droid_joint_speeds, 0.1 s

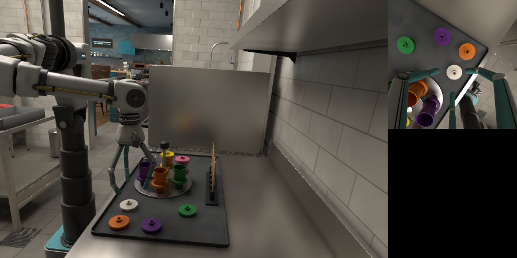R joints 67 79 -78 107 -98 81 27, 415 -384 84, 1 0 -100, -100 -2 -1, 76, tips 0 -44 199, 38 22 199, -38 22 199. Torso joints 453. Base. Camera 639 -1027 462, -6 96 -26, 100 8 6

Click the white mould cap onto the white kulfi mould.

[-0.13, -0.05, -0.05, -0.08, -0.08, -0.16, -0.01, 0.57, 0.000, 0.000, 0.000, 0.000, 0.000, 0.000, 0.000, 0.000, 0.000, 0.000, 0.000, 0.000, 0.00]
